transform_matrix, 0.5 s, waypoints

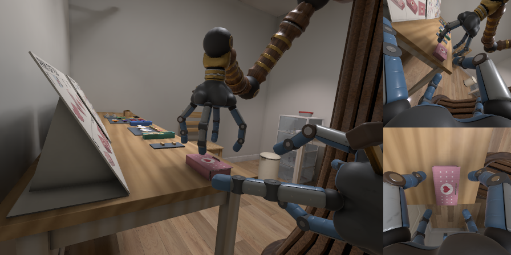R 575 -129 87, 0 0 -100, -76 65 0, 138, tips 0 -79 179, 78 0 179, 0 79 179, -79 0 179. L 562 124 97, 5 -99 -11, 0 -11 99, 49, tips 0 35 179, 143 0 160, 0 -34 179, -146 0 158. Camera 841 352 211, -39 -91 -15, -92 38 7
right matrix: -0.647 -0.763 0.000 0.575 -0.763 0.647 0.001 -0.129 -0.001 0.001 -1.000 0.087; gripper: 0.138; thumb: 0.000 -0.079 0.179; index: 0.078 0.000 0.179; middle: 0.000 0.079 0.179; ring: -0.079 0.000 0.179
left matrix: 0.999 0.000 0.052 0.562 0.051 -0.112 -0.992 0.124 0.006 0.994 -0.111 0.097; gripper: 0.049; thumb: 0.000 0.035 0.179; index: 0.143 0.000 0.160; middle: 0.000 -0.034 0.179; ring: -0.146 0.000 0.158

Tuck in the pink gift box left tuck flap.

right matrix: -0.646 -0.763 -0.004 0.576 -0.763 0.646 0.001 -0.129 0.001 0.003 -1.000 0.162; gripper: 0.137; index: 0.079 0.000 0.179; middle: 0.000 0.078 0.179
left matrix: 0.999 -0.001 0.051 0.561 0.050 -0.110 -0.993 0.133 0.006 0.994 -0.110 0.114; gripper: 0.050; index: 0.146 0.000 0.158; middle: 0.000 -0.035 0.179; ring: -0.146 0.000 0.157
